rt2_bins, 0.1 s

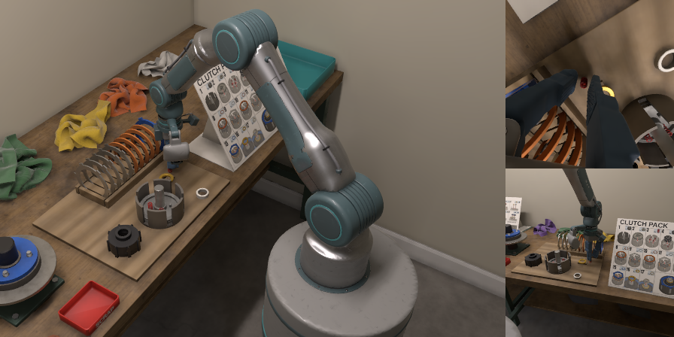R 617 11 49, -1 0 -100, -87 49 1, 20. Base. Camera -407 745 1108, 52 -55 -65, -69 -72 5

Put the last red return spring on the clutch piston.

0 128 128 124 128 128 128 199 128 128 128
